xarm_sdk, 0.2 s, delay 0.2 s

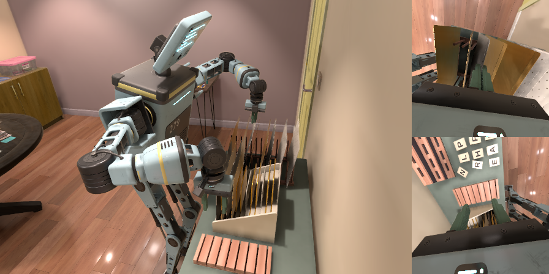R 419 -416 1075, 0 1 -100, -99 -10 -1, 50. L 372 369 998, -7 0 -100, 99 10 -7, 2. Base. Camera 647 -995 1686, -34 80 -49, 93 36 -5
right.set_servo_cartesian([419.4, -415.6, 1075.1, -179.7, 0.6, -84.0])
right.set_gripper_position(387)
left.set_servo_cartesian([372.0, 369.3, 997.6, -176.3, -0.2, 96.0])
left.set_gripper_position(14)
base.move(0.0, 0.0, 0.0)

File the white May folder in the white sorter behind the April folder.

right.set_servo_cartesian([419.4, -415.7, 1075.4, -179.6, 0.6, -84.0])
left.set_servo_cartesian([370.9, 374.7, 1075.0, -176.4, -0.7, 95.9])
left.set_gripper_position(0)
base.move(-0.1, 0.0, 0.0)
